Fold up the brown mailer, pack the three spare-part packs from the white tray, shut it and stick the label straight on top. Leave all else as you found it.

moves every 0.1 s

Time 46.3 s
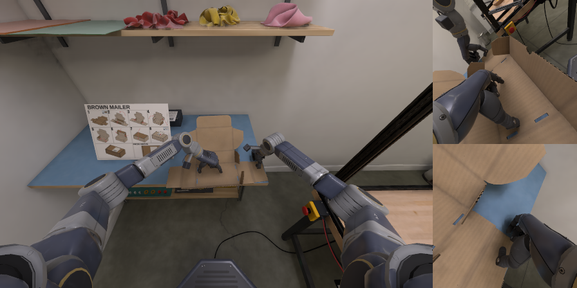C545 R554659368502597477493523597022t516522606i517573607m506544574r490540566l478539559e596600287 L494656355501600500400501501066t517509623i516400625m506456574r490460566l479461560e419600299 E500545

R501504485
R501504485
R501504484i500497501
R501504483i500495501e506502492 L498504498i500507501
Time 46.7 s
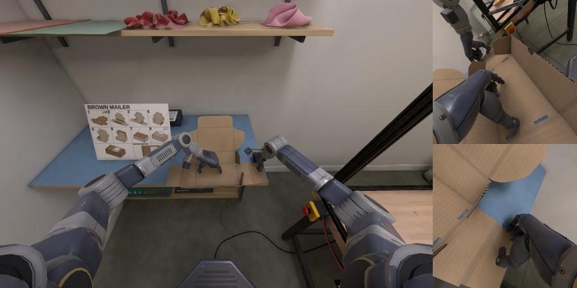C545 R554659364502598478493522597023t516521606i516576608m506544574r490540566l478539559e598602283 L494656355502600500400502501064t516508623i517403626m506456574r490460566l479461560e419600299 E500545

R501496487i500494501e505497497
R501483495i500493501e504491503 L498506499i499506501
R500471502e503487508 L498507499t499501500i498505501
R499467503i500495499e503485510 L498509499
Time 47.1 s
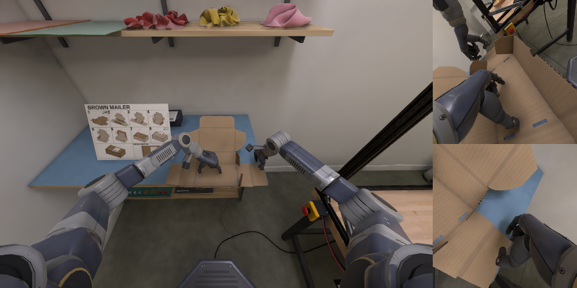C545 R555650362502597476493524597020t516521606i517570609m506544574r490540566l478539559e600599284 L494656355502600500400502501063t516509623i516404626m506456574r490460566l479461560e419600299 E500545

R499476503i500500499
R499490502i500502499 Lt499499500
R500498501i500503499 Lt500499500
Li498503500
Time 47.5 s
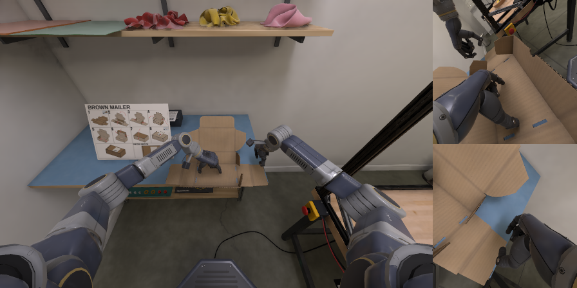C545 R554646363502597476493524597021t516522606i517571608m506544574r490540566l478539559e601596286 L494656355502600500400502502063t516509623i516404626m506456574r490460566l479461560e419600299 E500545

hold
Li498502500
hold
R500501501
hold
hold
R500500500
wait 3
Li497503500
Lt501500500
hold
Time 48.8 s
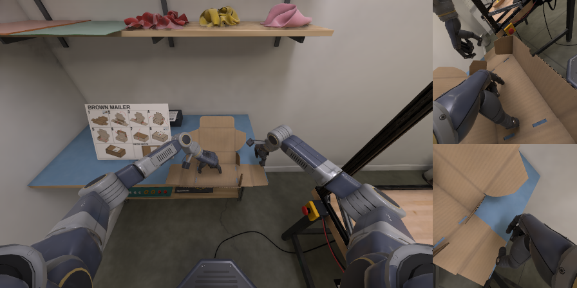C545 R555646363502597476493524597021t516522606i517572607m506544574r490540566l478539559e601596286 L494656355502600500400502502064t516509623i516404626m506456574r490460566l479461560e419600299 E500545

hold
Rt501505503i504493503m499497492r500498493l501498495 Lt502500500
Rt502523501m499498492
Rt502526498i503494503m499498492r500498494
Rt504530491i501505504m500499496
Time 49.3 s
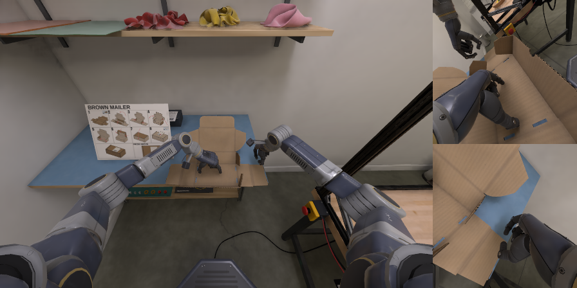C545 R555646363502597476493524597000t518539608i521565611m505541566r490538560l479538555e601596286 L494656355502600500400502502064t516509622i515404626m506456574r490460566l479461560e419600299 E500545

Rt505529487i501515504 Lt503500500
Rt506527484i502515504
Rt506524480i502516502 Li498504501
Rt504519486i501516501m500499500
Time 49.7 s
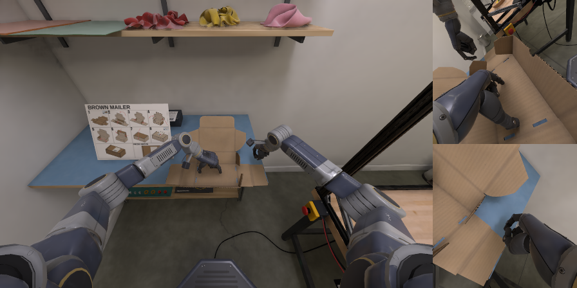C545 R555646363502597476493524597000t524569594i523582616m505542564r490538559l479537554e601596286 L494656355502600500400502502064t516509622i516404626m506456574r490460566l479461560e419600299 E500545

Rt503514491i501517500
Rt501508497i501517498
Rt500503501i501517497 Li498503500
Ri501517496
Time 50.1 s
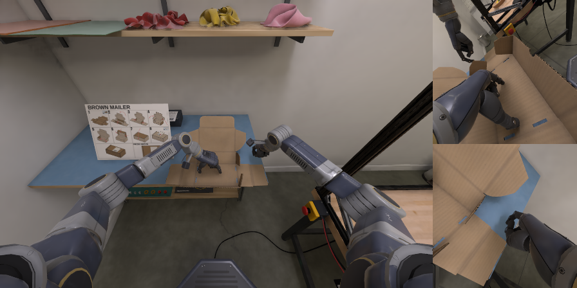C545 R555646363502597476493524597000t527583586i524604615m505540564r490538559l479537554e601596286 L494656355502600500400502502064t516509622i516404626m506456574r490460566l479461560e419600299 E500545

Ri501516494 Li497502500
R502501493500496500500i501515494
R506502480500488500500i501511495 Li497501500
R508502470501483501500i501508497
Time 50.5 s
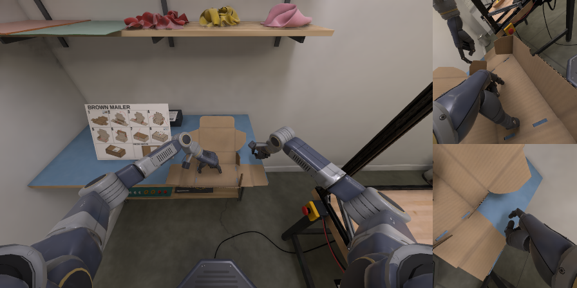C545 R556646359504597476485524596000t526583588i525624608m505540564r490538559l479537554e603597282 L494656355502600500400502502064t517509622i515404626m506456574r490460566l479461560e419600299 E500545

R509502467501481501500i501506498 Li498501500
R509502467501481501500i500505498e516504471
R509503468500481500500i500505498e515501472
R509503468500481500500i500505498e512502472 Li498500499
